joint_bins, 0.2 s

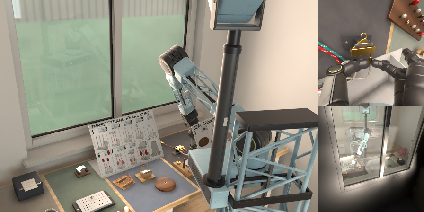R joints -40 57 -36 118 2 9 83, 658 -33 41, 19 -45 -87, 34 -80 49, 3, tips 0 -15 158, 30 95 176, 0 11 160, -30 107 171. Torso joints 546. Camera -957 645 1054, 89 -21 -40, -21 -98 4

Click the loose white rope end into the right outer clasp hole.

128 129 128 124 128 131 128 0 128 128 128 128 128 128 128 128 128 128 128 128 128
